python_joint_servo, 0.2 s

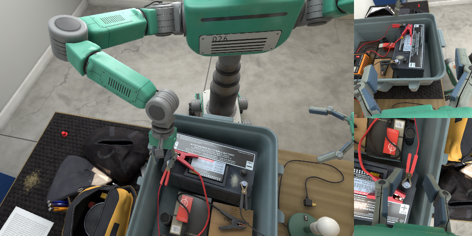R joints 122 45 57 115 81 68 84, 542 -285 313, 41 -10 -91, -26 -97 -1, 39. L joints 140 22 21 90 34 -65 75, 526 127 455, -14 -86 -49, -99 11 10, 116. Torso joints 236. Camera 776 -180 992, -50 -8 -86, -1 100 -9
right.servo_j([2.132, 0.794, 0.997, 2.000, 1.413, 1.194, 1.467])
right.gripper.move(0.039)
left.servo_j([2.438, 0.385, 0.372, 1.566, 0.586, -1.139, 1.301])
left.gripper.move(0.116)
torso.move(0.236)

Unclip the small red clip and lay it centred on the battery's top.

right.servo_j([2.075, 0.755, 0.976, 1.937, 1.394, 1.168, 1.499])
left.servo_j([2.439, 0.386, 0.373, 1.567, 0.586, -1.138, 1.301])
